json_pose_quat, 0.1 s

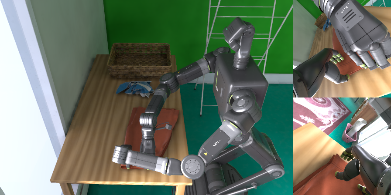R 427 220 32, 1 -5 -100, 0 100 -5, 55, tips 15 12 125, 21 81 125, 4 82 125, -12 83 122, -28 84 109. L 540 220 33, 0 -5 -100, 0 100 -5, 55, tips 15 -12 124, 21 -82 125, 4 -82 125, -12 -83 122, -28 -85 109. Base. Camera 435 1017 1080, 1 -78 -62, -100 -2 0
{"right": {"position": [0.427, 0.220, 0.032], "rotation": [0.003, 0.000, 1.000, -0.027], "gripper": 0.055, "thumb": [0.015, 0.012, 0.125], "index": [0.021, 0.081, 0.125], "middle": [0.004, 0.082, 0.125], "ring": [-0.012, 0.083, 0.122], "little": [-0.028, 0.084, 0.109]}, "left": {"position": [0.540, 0.220, 0.033], "rotation": [0.001, 0.001, -1.000, 0.026], "gripper": 0.055, "thumb": [0.015, -0.012, 0.124], "index": [0.021, -0.082, 0.125], "middle": [0.004, -0.082, 0.125], "ring": [-0.012, -0.083, 0.122], "little": [-0.028, -0.085, 0.109]}, "base": [0.000, 0.000, 0.000]}

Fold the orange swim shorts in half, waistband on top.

{"right": {"position": [0.428, 0.221, 0.024], "rotation": [0.003, 0.001, 1.000, -0.026]}, "left": {"position": [0.540, 0.221, 0.024], "thumb": [0.015, -0.011, 0.124], "middle": [0.004, -0.081, 0.125]}}
